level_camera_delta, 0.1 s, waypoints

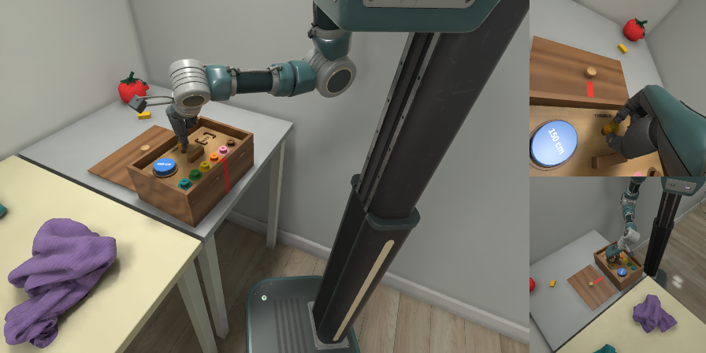R -204 430 603, 0 100 0, -50 0 86, 5, tips 15 33 124, 16 62 126, 7 45 63, -10 42 56, -22 42 51. Base. Camera 550, 2 67 74, 100 -3 0

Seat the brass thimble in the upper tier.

R500504500500500500495t501511497i501490497m500500500r500500500l500500500 B500500500
